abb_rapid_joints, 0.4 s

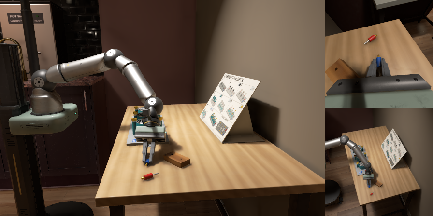R joints 2 71 -46 78 -4 33 86, 554 -444 17, -14 -69 -71, -98 20 0, 13. Torso joints 531. Camera 559 -1179 374, 7 97 -23, 100 -7 -2
MoveAbsJ [1.7,70.6,-45.8,77.6,-3.7,33.0,86.4], vmax, fine, tool0;
g_MoveTo 13.3;
Set_torso [531.3];

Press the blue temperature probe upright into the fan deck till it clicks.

MoveAbsJ [9.8,58.3,-33.5,79.6,0.2,40.3,72.6], vmax, fine, tool0;
g_MoveTo 0.0;
